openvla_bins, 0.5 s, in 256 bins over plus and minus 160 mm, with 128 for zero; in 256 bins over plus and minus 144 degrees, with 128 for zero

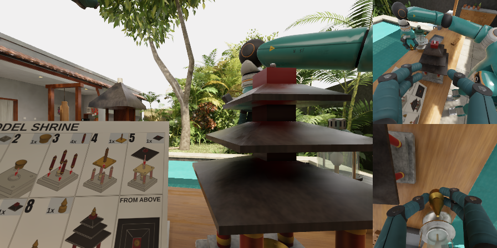R 176 52 435, 1 100 0, -17 1 99, 19, tips 0 -17 144, 12 17 145, -12 20 146. L -115 -171 181, 83 53 19, 22 0 -98, 50, tips 0 34 145, 12 -33 147, -12 -33 147. Base. Head -18 0. Camera 1109, 0 -100 0

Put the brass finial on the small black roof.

111 56 66 128 114 129 7 128 128 128 128 128 128 128 128 128 128 128 128 128 128 128 101 128 128 128 128 128 128 128 128 128 128 128 128 128 128
